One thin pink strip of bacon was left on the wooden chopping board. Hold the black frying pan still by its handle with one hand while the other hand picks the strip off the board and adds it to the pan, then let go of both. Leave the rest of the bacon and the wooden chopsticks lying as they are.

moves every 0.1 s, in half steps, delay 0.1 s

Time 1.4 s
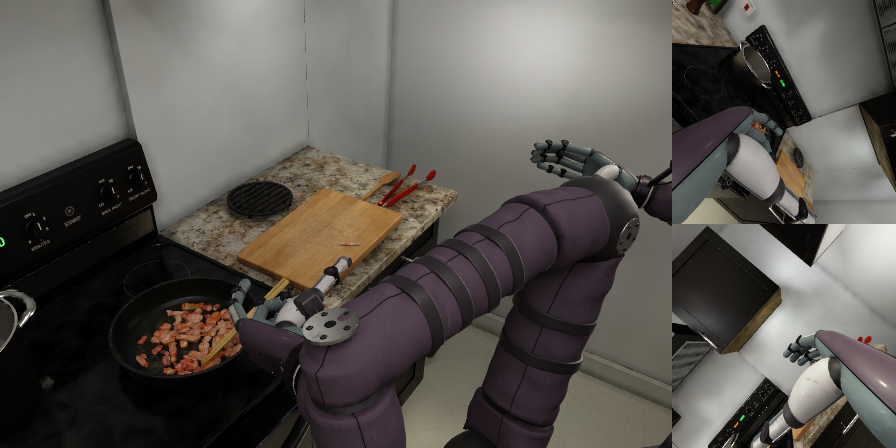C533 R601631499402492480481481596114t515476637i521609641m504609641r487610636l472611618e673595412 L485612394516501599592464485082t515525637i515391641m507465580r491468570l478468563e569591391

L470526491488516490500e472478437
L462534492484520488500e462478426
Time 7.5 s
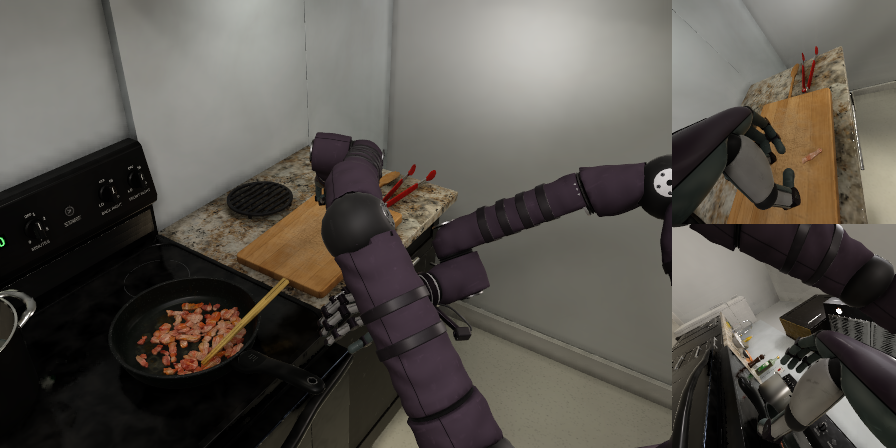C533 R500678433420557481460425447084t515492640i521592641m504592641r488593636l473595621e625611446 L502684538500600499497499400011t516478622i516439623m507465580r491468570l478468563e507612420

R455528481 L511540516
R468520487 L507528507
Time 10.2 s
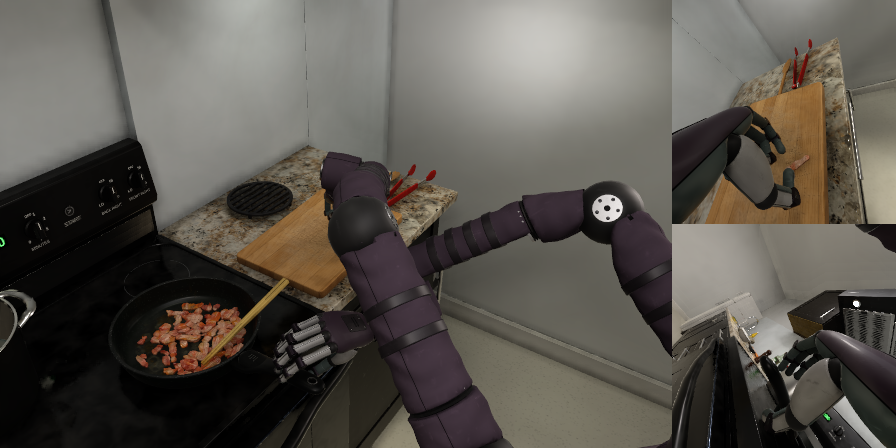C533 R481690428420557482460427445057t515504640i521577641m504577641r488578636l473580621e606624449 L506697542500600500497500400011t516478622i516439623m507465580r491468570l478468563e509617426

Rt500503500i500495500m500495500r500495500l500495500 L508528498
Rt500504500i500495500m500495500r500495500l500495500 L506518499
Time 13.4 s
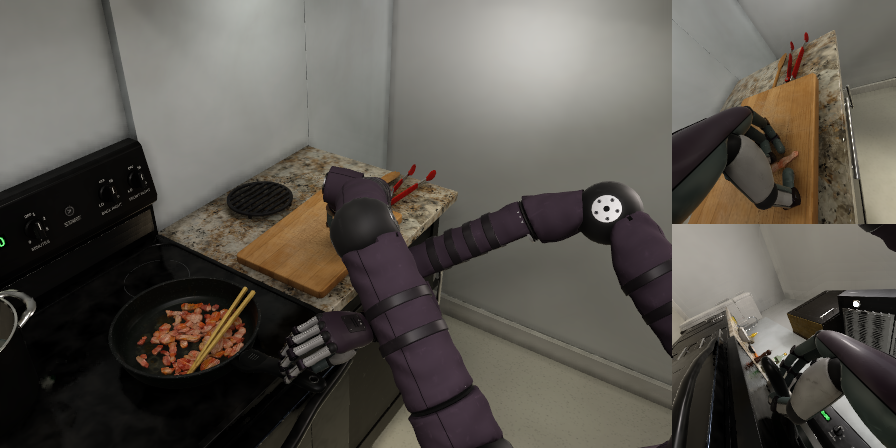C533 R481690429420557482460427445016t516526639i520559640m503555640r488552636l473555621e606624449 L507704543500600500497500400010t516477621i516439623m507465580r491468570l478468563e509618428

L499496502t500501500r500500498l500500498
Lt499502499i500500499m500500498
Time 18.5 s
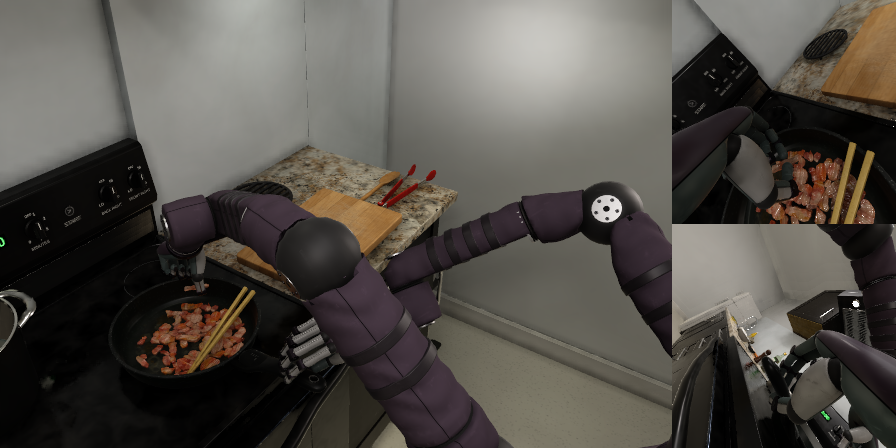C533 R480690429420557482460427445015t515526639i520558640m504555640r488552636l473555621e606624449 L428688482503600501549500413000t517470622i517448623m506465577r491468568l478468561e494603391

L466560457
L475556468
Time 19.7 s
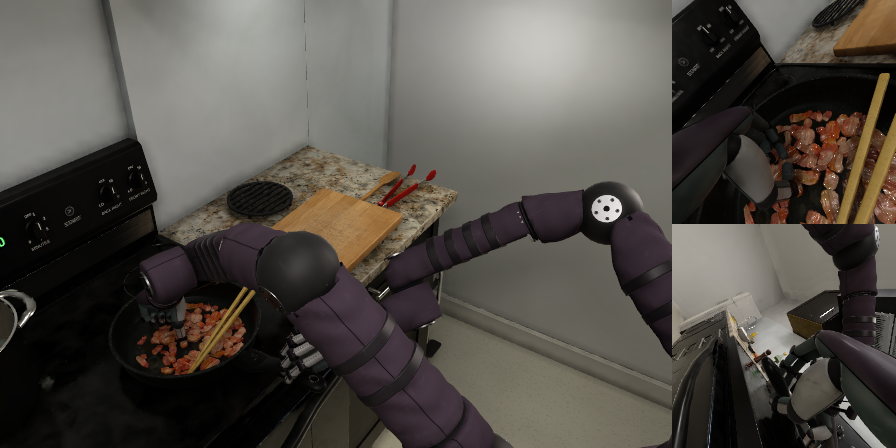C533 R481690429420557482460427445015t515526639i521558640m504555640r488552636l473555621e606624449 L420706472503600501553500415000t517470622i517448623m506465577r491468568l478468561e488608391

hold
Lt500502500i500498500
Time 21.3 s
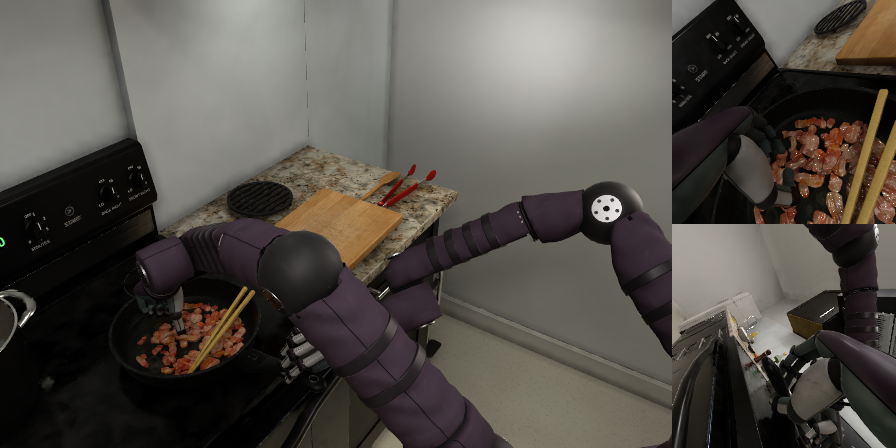C533 R481690429420557482460427445015t515526639i521558640m504555640r488552636l473555621e606624449 L419699472503600502553500415010t516477622i516439623m506465580r491468570l478468563e489606389

hold
L503480499
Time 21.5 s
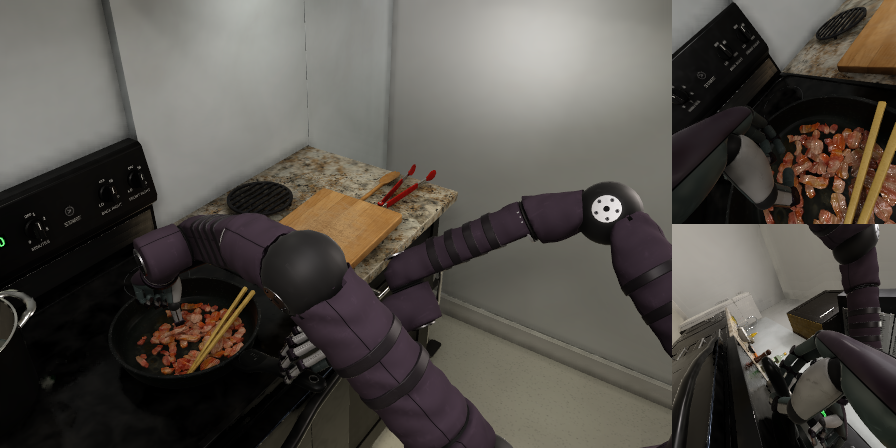C533 R481691429420557482460427445015t515526639i521558640m504555640r488552636l473555621e606624449 L419693472503600502553500415010t516477622i516439623m506465580r491468570l478468563e491605387

hold
hold
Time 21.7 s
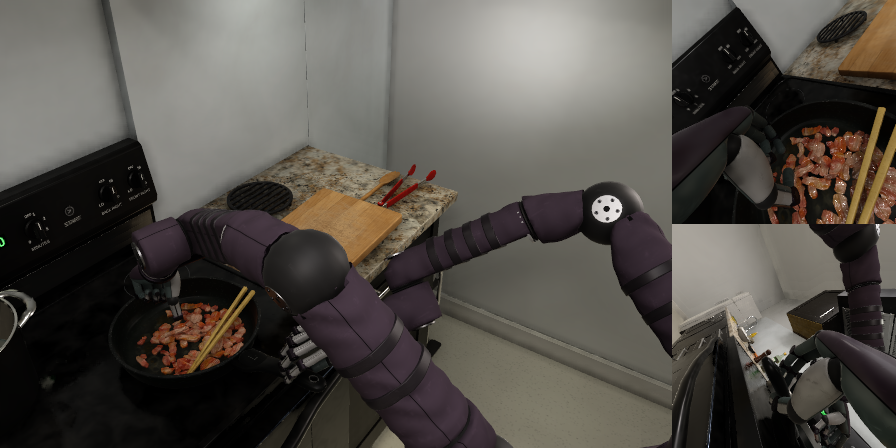C533 R481690429420557482460427445015t515526639i521558640m504555640r488552636l473555621e606624449 L419692472504600502553500415010t516477622i516439623m506465580r491468570l478468563e491604387

hold
Rt496513496i500495498m500495498 L502484497t499506500i499494500
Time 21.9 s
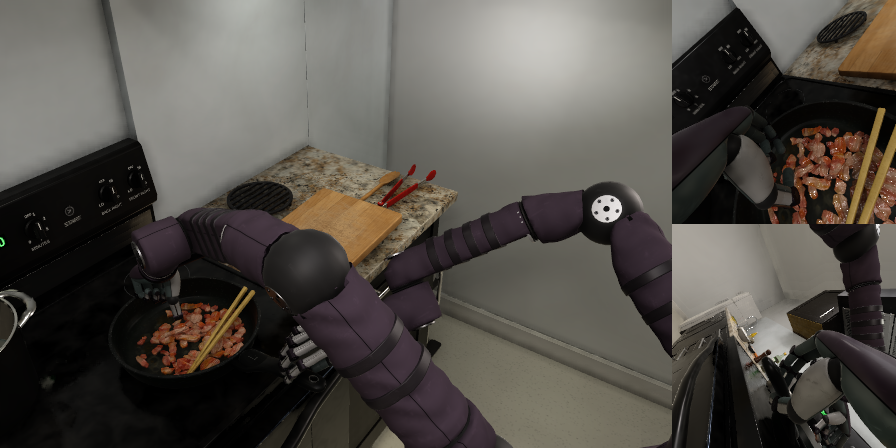C533 R480690429420557482460427445015t515526639i521558640m504555640r488552636l473555621e606624449 L419691472504600502553500415010t516477622i516439623m506465580r491468570l478468563e491604387

Rt499504499i500498499m500498499 L504472498501500503500t498511500i499489500
Rt500499500i500501500m500501500r500501500l500501500 L505454496504500505500
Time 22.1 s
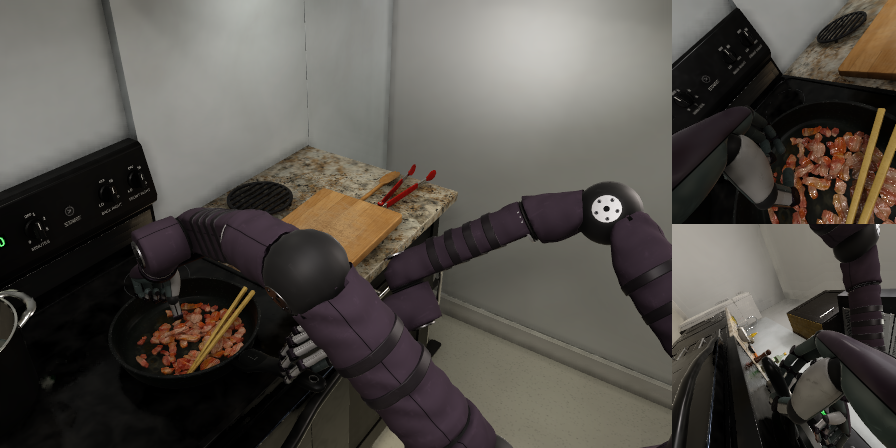C533 R480691429420557482460427445015t515526639i521558640m504555641r488552636l473555621e606624449 L419691472504600502553500415012t515478622i516438623m506465580r491468570l478468563e491604387

Rt500497500i500503500m500503500r500504500l500504500 L509440494508500510500
Rt499496500i500505500m500505500r500506500l500506500 L515428488512500515500t501502500
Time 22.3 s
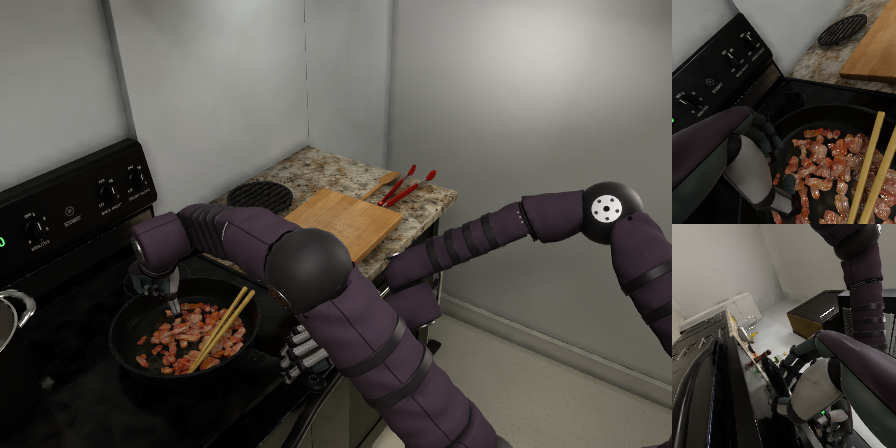C533 R480690429420557482460427445017t515525640i521559640m504556641r488553636l473555621e606624449 L419688472502600502553501415024t514486622i515430623m506465580r491468570l478468563e492603386

R506496499t499484500i500517501m500518500r500521500l500519500 L522418483518500521500
R518488502t500471499i500527501m500528500r500526500l500528501 L528416478520500525500
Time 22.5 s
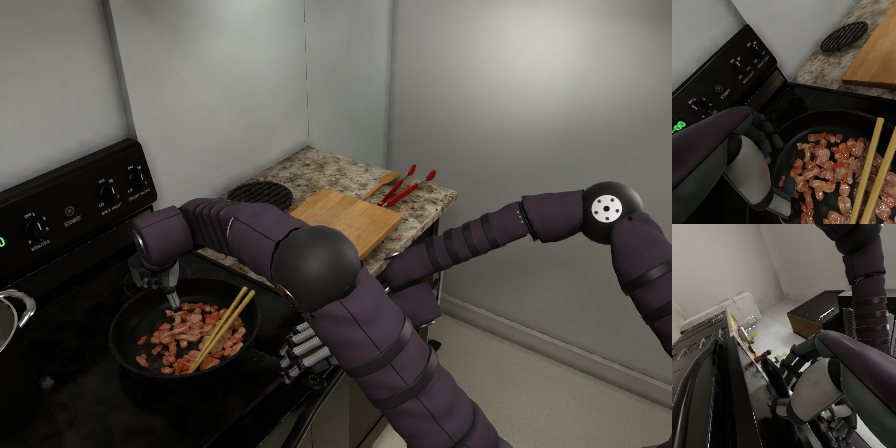C533 R480690428420557482460427445022t515522640i521561640m504558640r488556636l473558621e606624449 L420683472499600505553505415026t514488622i515428623m506465580r491468570l478468563e495601383

R536476506t500476499i500521500l500523500 L533418474522500526500
R563460512t500488500i500511500m500513500r500515500l500515499 L535426470520500525500
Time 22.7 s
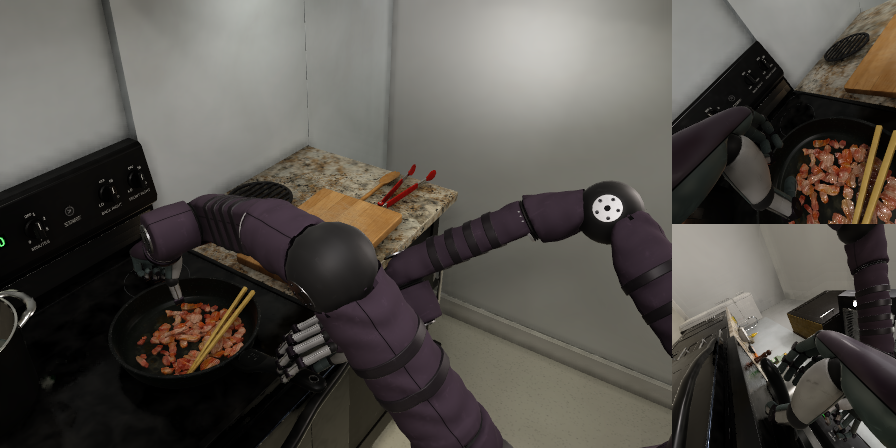C533 R481690429420557482460427445051t515508640i521576641m504574641r488572636l473574621e606624449 L422676471492599511552513416027t515488622i515428623m506465580r491468570l478468563e500597379

R585448516t500499500l500507499 L538436470519500522500
R591446518r500505500 L535450470516500520500
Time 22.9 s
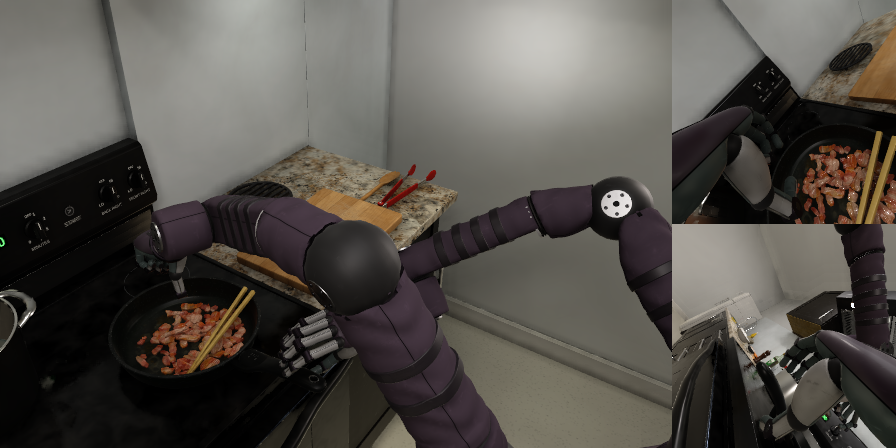C533 R485687430420557483460427445075t515496639i521586640m504586641r488583636l473586621e610621449 L424670469485598517551522417027t515488622i515428623m506465580r491468570l478468563e505593374

R582454517 L532462475514500516500
R563466512 L526472481510500511500
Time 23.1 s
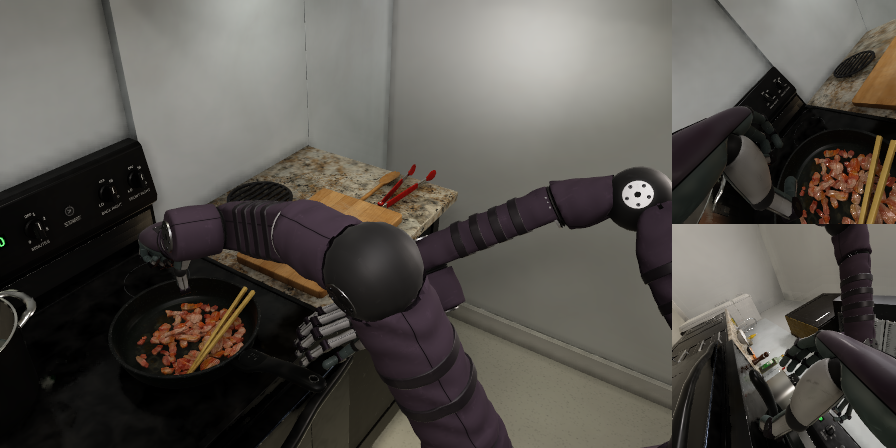C533 R492683431420557483460427445075t515497639i521587641m504587641r488587636l473590621e617616448 L426665466479596521549529418027t515488622i515428623m506465580r491468570l478468563e510591369

R545476507 L519482486507500507500
R528486504 L514488493
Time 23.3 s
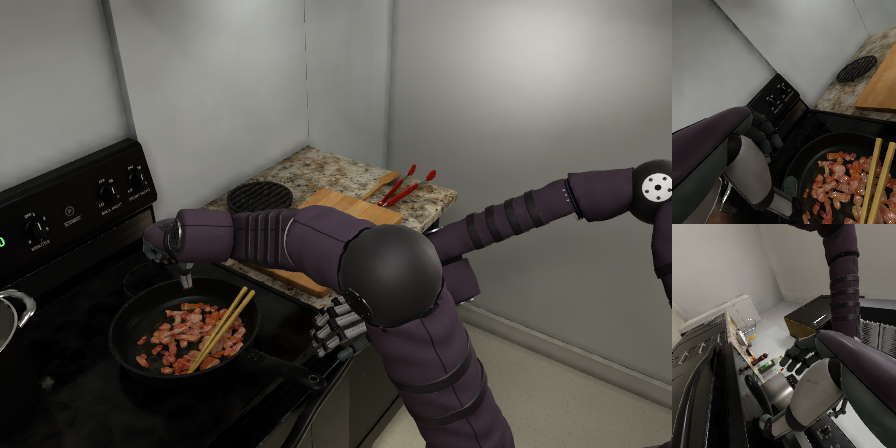C533 R498680432420557483460427445074t515497639i521587641m504587641r488588636l473590621e622613447 L428662465476594524548533419027t515488622i515428623m506465580r491468570l478468563e513590366

hold
hold
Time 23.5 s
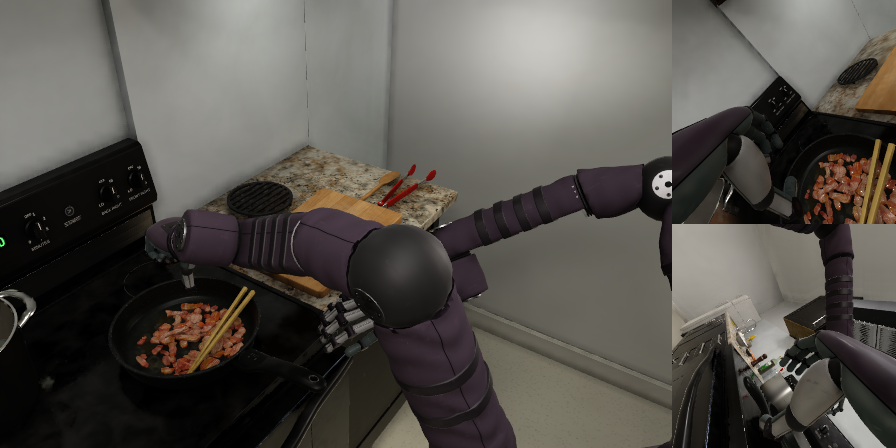C533 R501678433420557483460427445074t515497639i521587641m504587641r488588636l473590621e625612446 L429661464475593526548535419027t515488622i515428623m506465580r491468570l478468563e515589365

hold
hold
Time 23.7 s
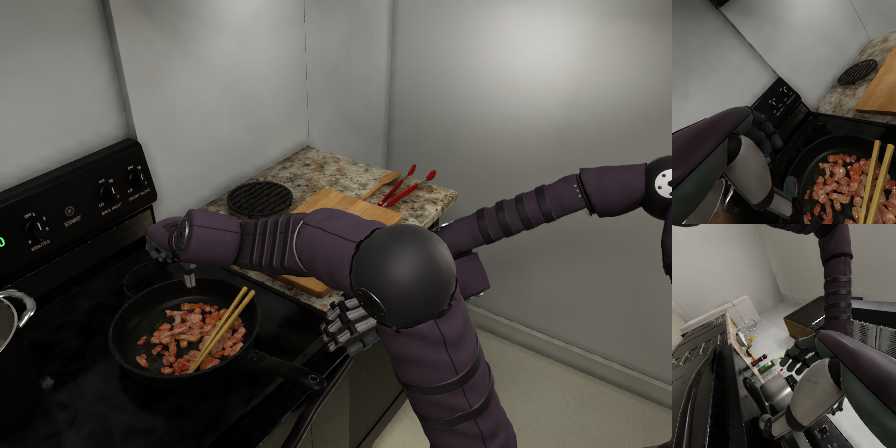C533 R501678433420557482460427445074t515497639i521587641m504587641r488588636l473590621e625611446 L429661464475593526548535419027t515488622i515428623m506465580r491468570l478468563e515589365

hold
hold
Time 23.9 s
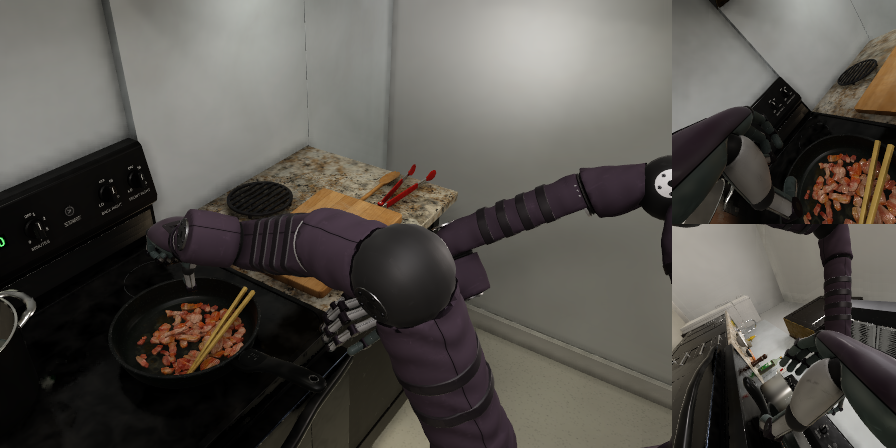C533 R502678433420557482460427445074t515497639i521587641m504587641r488588636l473590621e625611446 L429661464475593526548535419027t515488622i515428623m506465580r491468570l478468563e515589365

hold
hold
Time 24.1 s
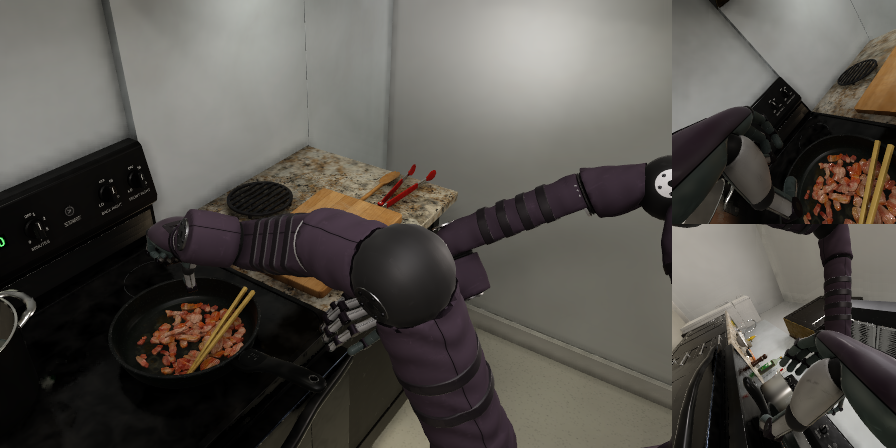C533 R502678433420557482460427445074t515497639i521587641m504587641r488588636l473590621e625611446 L429661464475593526548535419027t515488622i515428623m506465580r491468570l478468563e515589365

hold
hold
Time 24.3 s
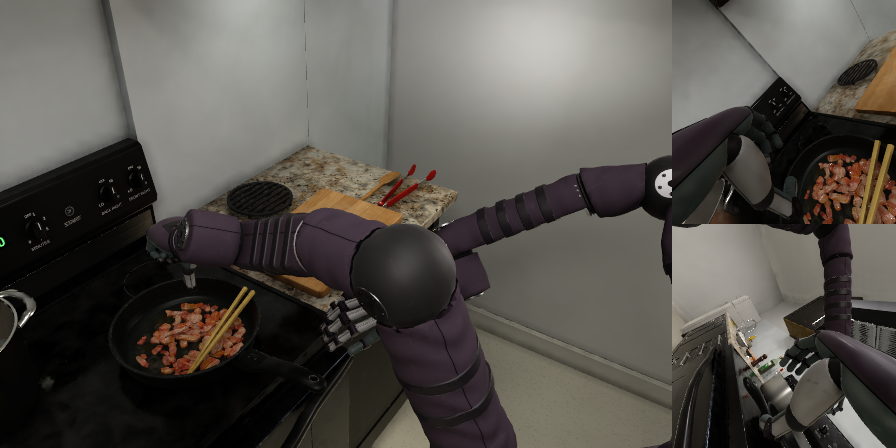C533 R502678433420557482460427445074t515497639i521587641m504587641r488588636l473590621e625611446 L429661464475593526548535419027t515488622i515428623m506465580r491468570l478468563e515589365

hold
hold
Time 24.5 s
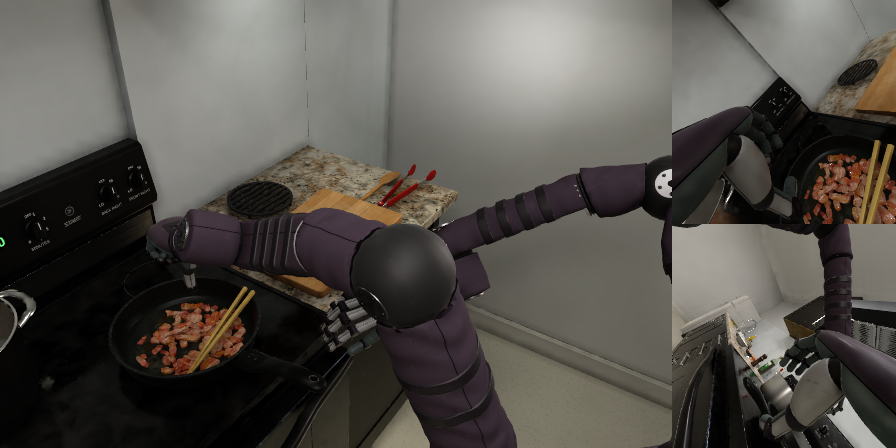C533 R502678433420557482460427445074t515497639i521587641m504587641r488588636l473590621e625611446 L429661464475593526548535419027t515488622i515428623m506465580r491468570l478468563e515589365

done
